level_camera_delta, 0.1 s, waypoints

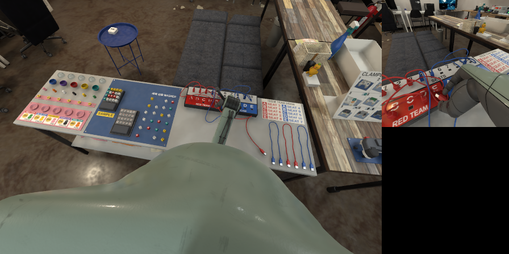R 179 797 583, -44 85 30, 79 21 58, 8, tips 19 37 149, 21 76 150, 8 53 89, -13 48 80. Base. Camera 876, 0 88 47, 100 0 0

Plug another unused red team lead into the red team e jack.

R502502500515508494501t500500500i500500500m500500499r500501500 B500500500
